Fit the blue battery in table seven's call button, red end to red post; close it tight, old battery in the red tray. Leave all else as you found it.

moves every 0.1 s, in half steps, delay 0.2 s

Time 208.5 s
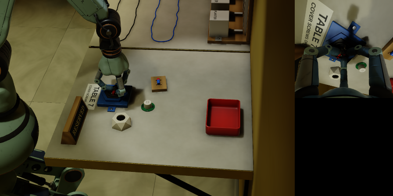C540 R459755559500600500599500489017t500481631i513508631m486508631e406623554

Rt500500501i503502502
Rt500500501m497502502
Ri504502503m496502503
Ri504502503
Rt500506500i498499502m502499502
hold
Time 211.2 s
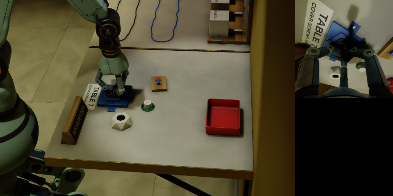C540 R459754559500600500599500489006t500484632i505505632m491506631e406623554

R500490500
R500482500
R500474500
R500464500
R504460498500496500500
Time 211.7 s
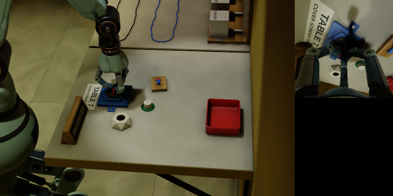C540 R459751559500600500599500489006t500484632i505505632m491506631e404622554

R525466488500484500500
R553478477501470502500
R581490466501464502500
R598498460500464500500
R604500457499466498500t500504498i496495496m502498498
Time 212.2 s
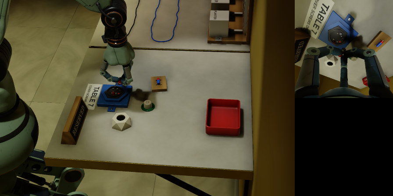C540 R464743557500600500600500501006t500484632i505505632m491506631e401621553

R607500456499466498500t500505497i495495495
R607500456499466498500i495494495m503498497
R606502456499466498500
R606502456499464498500
R606502456499464498500
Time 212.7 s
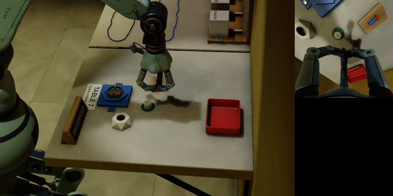C540 R495742544499600501593500537006t500484632i504505632m491506630e421631550

R606500456499466498500
R606500456499466498500
R604504457499466498500
R596508461499466498500
R574514469499468498500
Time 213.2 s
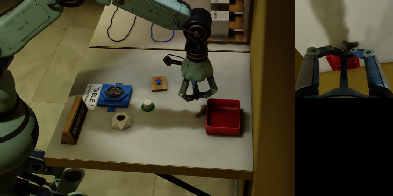C540 R524742532499600501576501565006t500484632i504505632m491506630e442649543

R549518481501472497500
R524512491501484497500
R509506496499494498500
hold
R500500500499500498500
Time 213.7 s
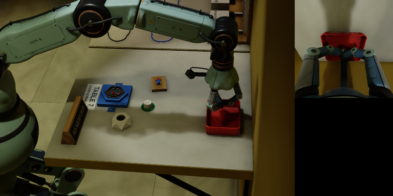C540 R539745526499600501559500581006t500484632i504505632m491506630e454670538

hold
hold
R498520501500504500500
R496540502
R498548501500502500500
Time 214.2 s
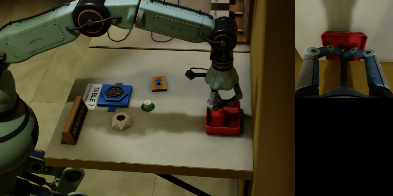C540 R539746526500600500559500581006t500484632i504505632m491506630e454670538

R500544500
R500536500
R500526500
R500518500
R500512500
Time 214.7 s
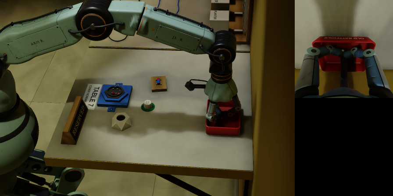C540 R538757526500600500560500580006t500484632i504505632m491506630e455673538

hold
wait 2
Ri497495496m502498498
Rt500503498i502499498m499500500
Rt500500499i508502501m496502502
Rt500499500i510503501m494503502
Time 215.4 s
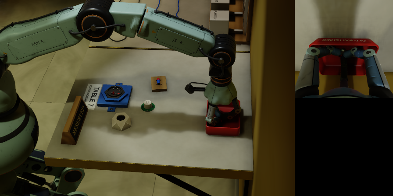C540 R538759526500600500560500580006t500484632i504505632m491506630e456674538

Ri509503502m494502503
Rt500499501i505502501m497501501
R500494500i501501500
R500486500
R500466500
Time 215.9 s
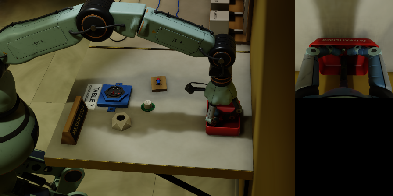C540 R538759526500600500560500580018t500483632i515509633m485508633e456674538

R500440500
R485430516500510500500
R462438540500528500500
R440460564500538500500
R424482578500540500500
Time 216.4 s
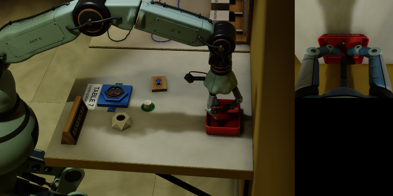C540 R537748528500600500562500578018t500483633i515509632m485508632e453667539

R418496583501540502500
R417500586501540502500
R417500586501540502500
R417498586501540502500
R419500585501540502500
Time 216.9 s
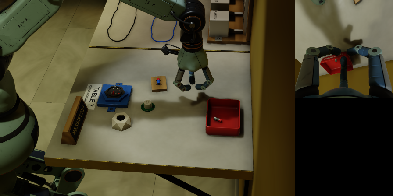C540 R517743548501600500587499550018t500483633i514509632m485508632e438645550

R420506583501540502500
R434514567501536502500
R454526548501530502500
R475526527501520502500
R490514511
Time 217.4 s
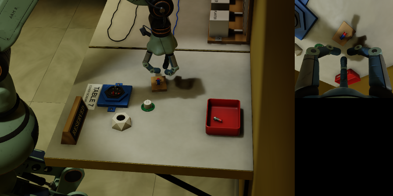C540 R496744570501600499599499515018t500483633i514509632m485508632e424634558

R496504502503502501500
hold
R502500499500500500500
hold
hold
